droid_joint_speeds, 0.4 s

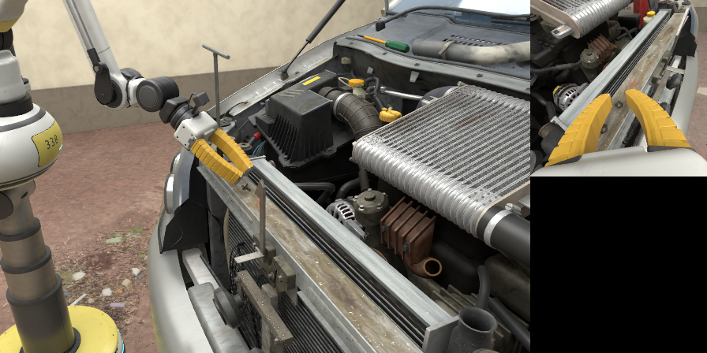R joints 21 54 160 -6 36 6, 703 -280 1068, 73 -35 -59, -42 -91 1, 26. Torso joints 327. Camera 755 -1155 1480, -1 90 -43, 100 1 0

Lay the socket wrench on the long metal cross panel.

[0.12, -0.74, -0.43, 0.52, 0.37, -0.83, 0.77, 0.000]
